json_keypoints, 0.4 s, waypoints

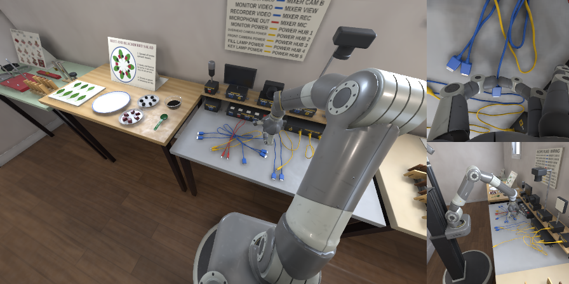R 621 41 34, 5 2 -100, 96 26 6, 0, tips 0 -13 158, 30 117 163, 0 9 161, -30 117 164. Base. Head 16 52. Camera 12 178 701, 59 17 -79, 28 -96 0
{"arm": {"points": [614.4, 38.6, 153.9, 611.1, 38.2, 33.5, 630.4, 43.4, 34.6], "thumb": [0.0, -12.9, 157.7], "index": [30.3, 117.4, 163.4], "middle": [0.0, 9.3, 160.6], "ring": [-30.3, 117.1, 163.5]}, "base": [0.0, 0.0, 0.000], "head": [0.281, 0.906]}

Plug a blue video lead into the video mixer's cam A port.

{"arm": {"points": [614.7, 38.9, 156.6, 611.0, 38.5, 36.2, 630.3, 43.6, 37.3], "thumb": [0.0, -10.7, 156.4], "index": [30.3, 114.8, 164.6], "middle": [0.0, 4.2, 157.4], "ring": [-30.3, 116.0, 164.4]}, "head": [0.282, 0.906]}
